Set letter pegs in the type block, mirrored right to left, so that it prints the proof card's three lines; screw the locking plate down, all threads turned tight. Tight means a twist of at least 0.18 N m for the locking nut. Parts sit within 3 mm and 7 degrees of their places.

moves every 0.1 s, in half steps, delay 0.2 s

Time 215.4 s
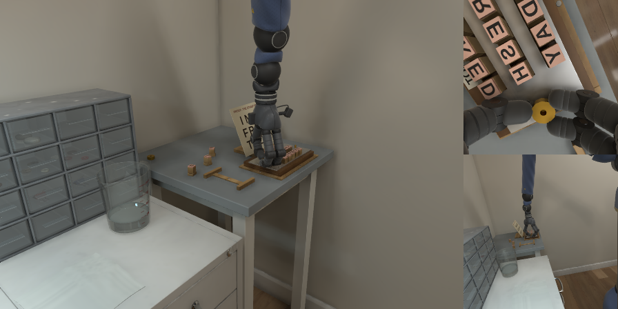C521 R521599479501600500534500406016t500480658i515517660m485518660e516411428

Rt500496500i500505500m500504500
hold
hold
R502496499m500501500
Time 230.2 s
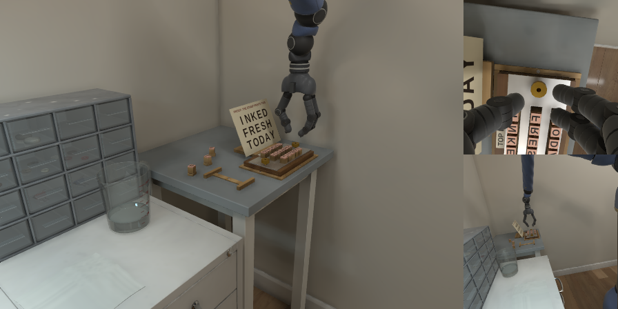C521 R549583513501600500585499448029t500471677i515522678m485522678e512425433

R501498497498412501500t500507498i500496499m500496499
R501498497498412501500t500513496i500492497m500492497
R502498499500412500500t500501500i500502500m500502500
R502500499500414500500t500497502
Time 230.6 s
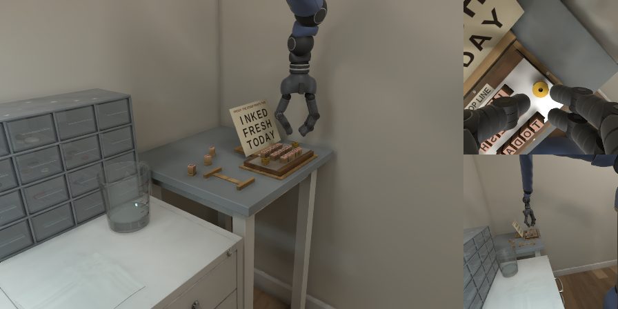C521 R549584513501600500599499510019t500478676i515519677m485518677e506430432

R501500497498414501500i500506502
R503500498497414499500m500503501
R502500499500412500500
R500500500500412500500
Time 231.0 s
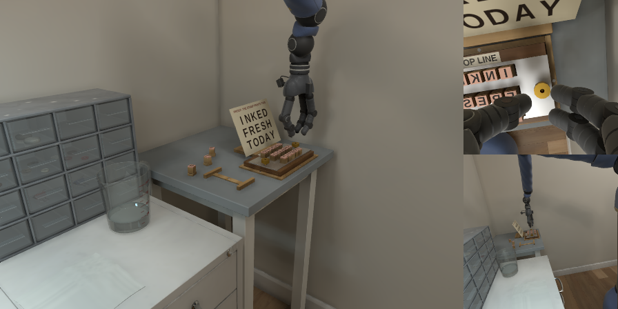C521 R549584513500600500573500568021t500478677i515521678m485521678e502436432

R502498499500412500500e490540507
R501498497498412501500
R501500497497414499500
R502506499499424498500
